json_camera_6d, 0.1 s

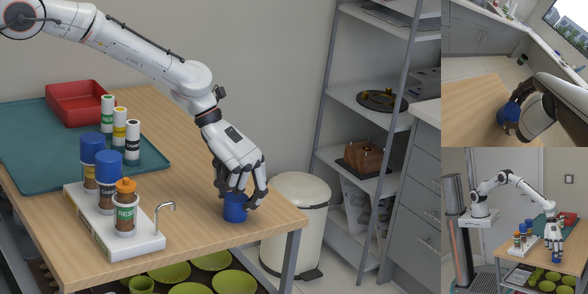R 38 116 1658, -8 89 46, 85 30 -43, 49, tips 21 31 176, 34 101 179, 8 102 178, -14 61 80, -31 59 72. Base. Camera 915, 8 -89 -46
{"arm": {"position": [0.038, 0.116, 1.658], "rotation": [0.521, -0.354, 0.777, 0.850, 0.299, -0.434], "gripper": 0.049, "thumb": [0.021, 0.031, 0.176], "index": [0.034, 0.101, 0.179], "middle": [0.008, 0.102, 0.178], "ring": [-0.014, 0.061, 0.080], "little": [-0.031, 0.059, 0.072]}, "base": [0.000, 0.000, 0.000]}

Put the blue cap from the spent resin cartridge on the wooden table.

{"arm": {"position": [0.038, 0.116, 1.658], "rotation": [0.520, -0.353, 0.778, 0.851, 0.298, -0.433], "gripper": 0.036, "thumb": [0.021, 0.034, 0.176], "index": [0.033, 0.100, 0.178], "middle": [0.008, 0.101, 0.178], "ring": [-0.015, 0.061, 0.080], "little": [-0.030, 0.059, 0.073]}, "base": [0.000, 0.000, 0.000]}
